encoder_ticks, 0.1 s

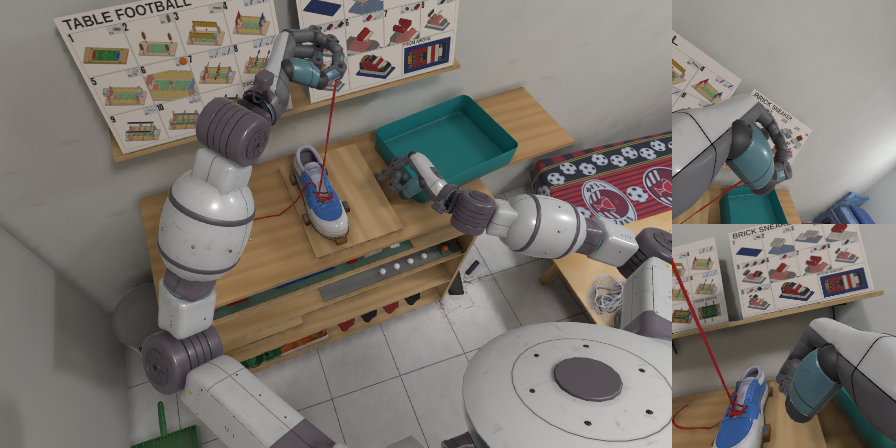R joints 87 56 -57 126 10 -50 110, 780 -104 970, 52 63 -57, 85 -33 41, 0, tips 30 55 100, 26 59 153, 8 55 93. L joints 106 33 -28 105 74 -57 82, 774 23 1369, 3 -98 -19, -99 0 -16, 0, tips 25 -50 133, 29 -65 135, 9 -56 79. Torso joints 315. Base. Camera 176 271 1826, 51 -20 -84, -37 -93 0
3036,2682,1394,3482,2166,1477,3300,0,30,55,100,26,59,153,8,55,93,3256,2421,1733,3240,2894,1398,2976,0,25,-50,133,29,-65,135,9,-56,79,315,0,0,2048

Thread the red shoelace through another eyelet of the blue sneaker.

3036,2682,1394,3482,2166,1477,3300,0,30,55,100,26,60,154,8,55,93,3264,2419,1733,3236,2894,1393,2979,0,25,-58,129,30,-57,131,9,-55,79,315,0,0,2048
